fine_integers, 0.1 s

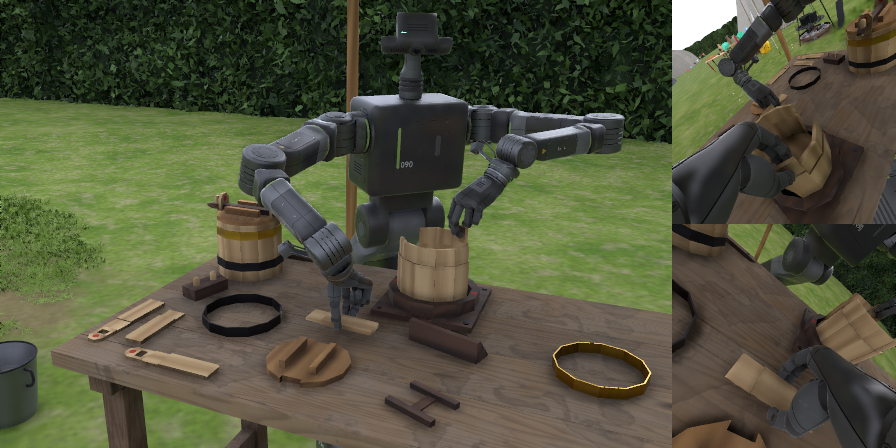R 440 -363 45, 0 0 -100, -69 72 0, 38, tips 15 19 124, 23 73 125, 7 73 126, -10 41 57, -22 41 51. L 343 -31 169, -17 -10 -98, -25 97 -5, 4, tips 15 -38 125, 24 -57 125, 6 -56 125, -10 -43 56, -22 -42 51. Base. Camera 1555 -809 638, -89 34 -31, 36 93 0
43982,-36277,4549,11718,-29121,-18,3848,1544,1944,12440,2334,7302,12511,661,7282,12559,-956,4147,5662,-2152,4089,5145,34334,-3061,16935,3724,-29381,1141,360,1482,-3781,12468,2393,-5664,12521,625,-5618,12546,-998,-4314,5584,-2168,-4178,5055,0,0,0

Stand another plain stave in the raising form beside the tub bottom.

44433,-35961,5642,9481,-29759,-846,2360,1607,3023,12266,2281,6825,12422,564,6683,12360,-1056,4234,5591,-2131,4129,5104,34168,-3260,15316,3816,-29346,973,0,1532,-4381,12268,2343,-5414,12421,625,-5368,12446,-1029,-4255,5611,-2129,-4179,5052,-6,22,-1
